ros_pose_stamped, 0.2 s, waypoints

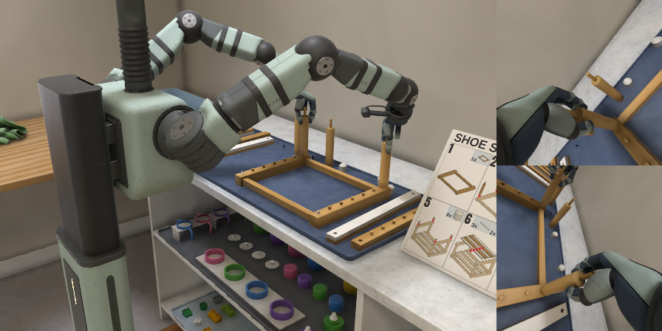R 633 -266 156, -1 0 -100, 73 68 0, 19, tips 11 23 104, 20 56 105, 5 54 105, -8 34 53. L 632 59 158, 0 1 -100, -100 5 0, 19, tips 13 -24 104, 20 -55 105, 5 -56 105, -8 -34 53. Base. Camera -428 -1072 634, 55 75 -38, 80 -60 -2
right_pose: {position: {x: 0.6326, y: -0.2656, z: 0.1562}, orientation: {x: -0.399, y: -0.917, z: -0.001, w: 0.004}}
right_gripper: {position: 0.0192}
right_thumb: {thumb_x: 0.0113, thumb_y: 0.0233, thumb_z: 0.1040}
right_index: {index_x: 0.0202, index_y: 0.0560, index_z: 0.1052}
right_middle: {middle_x: 0.0052, middle_y: 0.0541, middle_z: 0.1050}
right_ring: {ring_x: -0.0084, ring_y: 0.0335, ring_z: 0.0528}
left_pose: {position: {x: 0.6320, y: 0.0588, z: 0.1577}, orientation: {x: -0.690, y: 0.724, z: 0.004, w: 0.005}}
left_gripper: {position: 0.0191}
left_thumb: {thumb_x: 0.0130, thumb_y: -0.0237, thumb_z: 0.1039}
left_index: {index_x: 0.0200, index_y: -0.0546, index_z: 0.1054}
left_middle: {middle_x: 0.0050, middle_y: -0.0562, middle_z: 0.1048}
left_ring: {ring_x: -0.0083, ring_y: -0.0335, ring_z: 0.0528}
base: {forward: 0.0000, left: 0.0000, turn_left: 0.000}

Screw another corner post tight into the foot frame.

right_pose: {position: {x: 0.6316, y: -0.2660, z: 0.1565}, orientation: {x: -0.612, y: -0.791, z: 0.003, w: 0.003}}
right_gripper: {position: 0.0040}
right_thumb: {thumb_x: 0.0141, thumb_y: 0.0344, thumb_z: 0.1011}
right_index: {index_x: 0.0192, index_y: 0.0498, index_z: 0.1036}
right_middle: {middle_x: 0.0051, middle_y: 0.0485, middle_z: 0.1029}
right_ring: {ring_x: -0.0084, ring_y: 0.0335, ring_z: 0.0508}
left_pose: {position: {x: 0.6313, y: 0.0603, z: 0.1581}, orientation: {x: -0.509, y: 0.861, z: 0.000, w: 0.002}}
left_gripper: {position: 0.0043}
left_thumb: {thumb_x: 0.0137, thumb_y: -0.0343, thumb_z: 0.1005}
left_index: {index_x: 0.0190, index_y: -0.0476, index_z: 0.1034}
left_middle: {middle_x: 0.0050, middle_y: -0.0502, middle_z: 0.1026}
left_ring: {ring_x: -0.0083, ring_y: -0.0335, ring_z: 0.0516}
